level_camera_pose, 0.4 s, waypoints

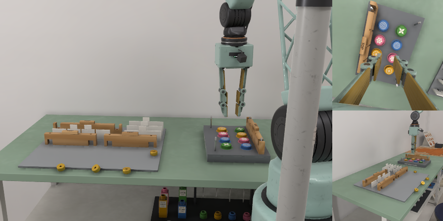R 242 388 1301, 2 100 1, -100 2 -8, 36. Base. Camera 530, 0 29 96, 100 0 0
R561597575502600501400502492036 B500500500

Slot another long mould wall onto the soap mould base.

R523597582500600501412501452036
